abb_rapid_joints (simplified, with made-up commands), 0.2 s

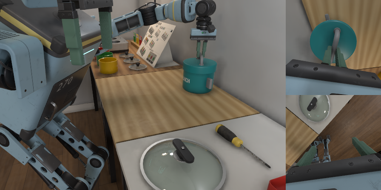R joints 24 134 35 103 137 -97 34, 401 -331 349, 0 0 -100, 0 -100 0, 110. L joints 144 44 -105 73 105 -96 -54, 603 346 178, -1 0 -100, -99 -15 0, 13. Torso joints 328. Base. Camera 593 -690 438, -24 87 -43, 97 26 -2
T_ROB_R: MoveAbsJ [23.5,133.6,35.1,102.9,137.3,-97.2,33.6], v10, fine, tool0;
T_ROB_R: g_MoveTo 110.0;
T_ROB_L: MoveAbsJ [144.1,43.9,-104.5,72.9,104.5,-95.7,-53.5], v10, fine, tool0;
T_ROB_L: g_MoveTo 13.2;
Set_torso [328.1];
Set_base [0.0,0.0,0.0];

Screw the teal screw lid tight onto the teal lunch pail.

T_ROB_R: MoveAbsJ [23.3,133.6,35.0,102.9,137.3,-97.0,33.6], v10, fine, tool0;
T_ROB_L: MoveAbsJ [142.5,43.9,-102.3,72.8,103.0,-96.5,-78.2], v50, fine, tool0;
T_ROB_L: g_MoveTo 0.0;
Set_base [0.1,-0.1,0.0];
